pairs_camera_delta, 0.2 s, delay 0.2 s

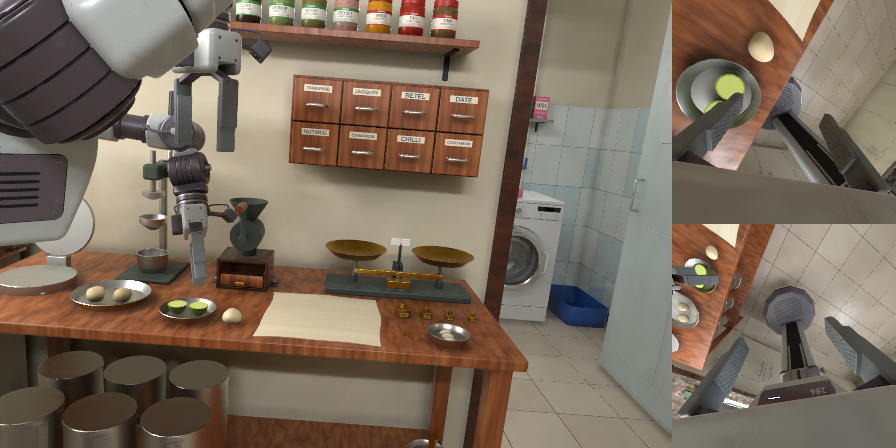R -184 -118 682, -8 98 20, 70 20 -69, 104. L -278 107 998, 15 97 -19, 30 -23 -93, 104. Camera 438, 8 -98 -20

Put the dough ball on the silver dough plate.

R: position x=+0 y=+0 z=+0 rotation rx=+0.1 ry=+0.0 rz=+0.0 | L: position x=+40 y=+7 z=+14 rotation rx=+12.5 ry=+12.6 rz=+7.3
